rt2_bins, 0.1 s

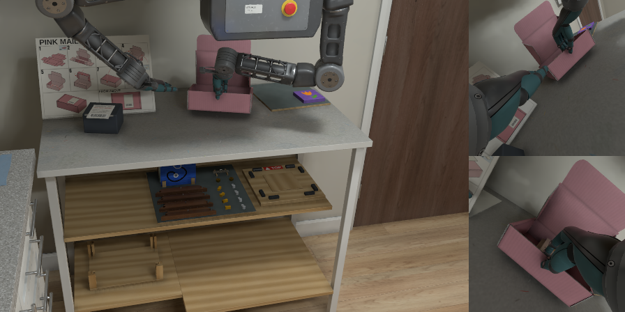R 315 38 990, 14 -3 -99, 98 -16 14, 0, tips 16 42 124, 22 55 125, 3 52 125, -13 53 121. L 256 269 988, 16 -13 -98, -77 60 -21, 28, tips 56 -104 74, 26 -141 101, 4 -154 102, -18 -145 98. Base. Camera -1503 495 1732, 85 -25 -47, -26 -96 4

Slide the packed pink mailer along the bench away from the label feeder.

0 145 126 128 128 128 131 255 128 128 128 128 127 127 128 128 128 129 127 128 141 122 135 128 125 133 180 128 128 128 128 128 128 128 128 128 128 128 128 128 128 128
